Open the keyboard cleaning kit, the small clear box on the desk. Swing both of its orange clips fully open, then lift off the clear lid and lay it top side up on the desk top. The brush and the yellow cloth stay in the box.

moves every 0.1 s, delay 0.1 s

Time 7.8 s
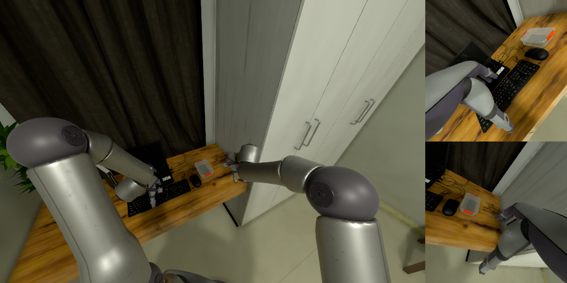C537 R520645377500600500484500599106t516488636i528615637m506616638r482616634 L421662354500600501516501401106t517512636i528385637m506384638r482384634

hold
R502499497 L505500505
R505498491 L512501513501500501500
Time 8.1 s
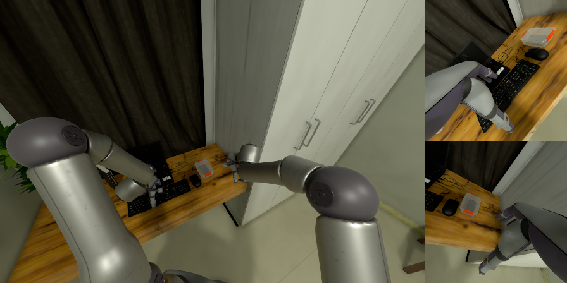C537 R520645377500600500484500599106t516488636i528615637m506616638r482616634 L421662354500600501516501401106t517512636i528385637m506384638r482384634

R507497488 L520502522502501502500
R507497487 L525503529502500502500
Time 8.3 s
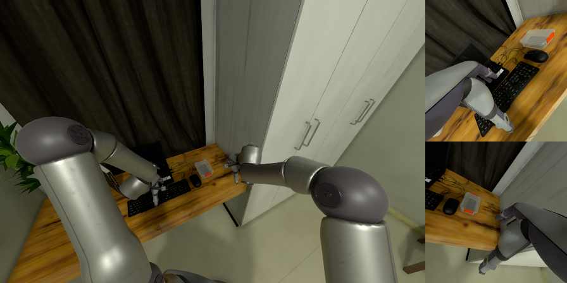C537 R521644374500600500484500599106t516488636i528615637m505616638r482616634 L424662357499600502516502401106t517512636i528385637m505384638r482384634

R506497487 L529503533502499502500
R506498487 L532502536503499503500
